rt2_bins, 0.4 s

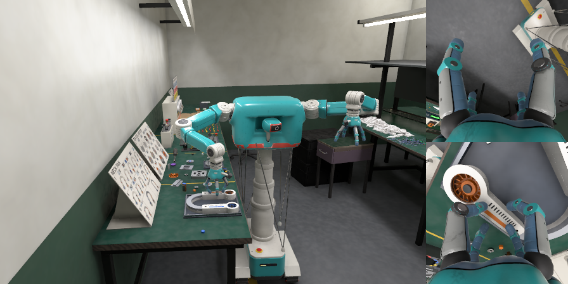R 482 -335 847, 1 0 -100, 2 -100 0, 49, tips 0 -30 122, 30 0 123, 0 32 122, -31 0 123. L 391 361 1071, 0 0 -100, 0 -100 0, 126, tips 0 73 123, 73 0 123, 0 -73 123, -73 0 123. Base. Camera 1805 -369 1516, -96 2 -30, 2 100 -2

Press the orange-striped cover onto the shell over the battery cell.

0 127 129 135 128 128 128 156 128 127 128 128 128 128 128 127 130 128 128 128 128 128 128 128 128 128 0 128 128 128 128 128 128 128 128 128 128 128 128 128 128 128
